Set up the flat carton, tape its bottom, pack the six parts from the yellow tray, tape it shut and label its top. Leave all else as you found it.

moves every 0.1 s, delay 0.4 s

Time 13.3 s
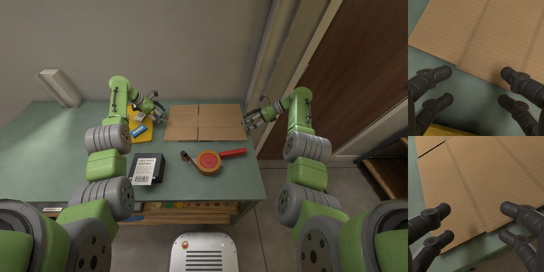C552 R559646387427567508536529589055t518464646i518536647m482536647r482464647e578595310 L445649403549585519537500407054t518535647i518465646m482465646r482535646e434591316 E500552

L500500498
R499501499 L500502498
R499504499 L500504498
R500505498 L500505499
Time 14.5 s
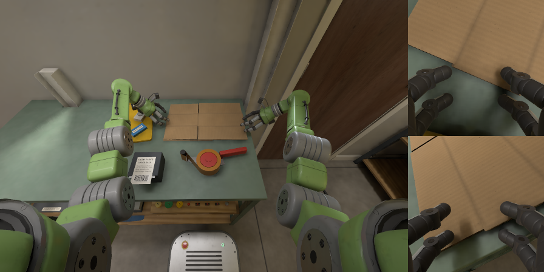C552 R559649387427568508536529589055t518464646i518536647m482535647r482464647e578595311 L446652403549585520537500407054t518535647i518465646m482464646r482535646e435593316 E500552

hold
L501501498
Rm500501500 L501503498
L501505497
L500499498
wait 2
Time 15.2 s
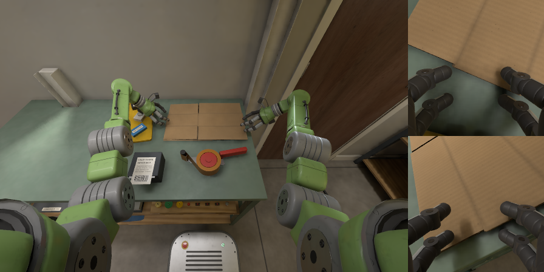C552 R559649387427568508536529589055t518464646i518536647m482535647r482464647e578595311 L446652403549585520537500407054t518535647i518465646m482464646r482535646e435593316 E500552

hold
hold
hold
R495499498 L506501497
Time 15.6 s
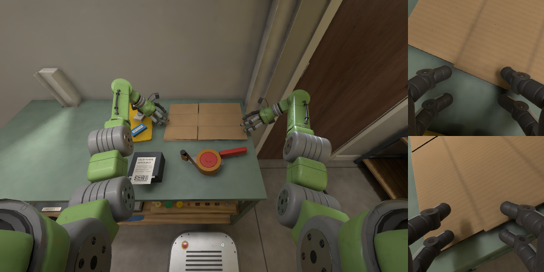C552 R559649387427568508536529589055t518464646i518536647m482536646r482464647e578595311 L446652403549585519537500407054t518535647i518465646m482464646r482536646e434593316 E500552

R490499499e495504501 L511502497
R489498499m500499500e494507500 L511503497
R490498499m500499500e495508501 L509502498500500500500e503502501
R491496499m500496500e496505501 L508502499m500501501
R493493499m500492500e498502502 Lr500509502e502499502
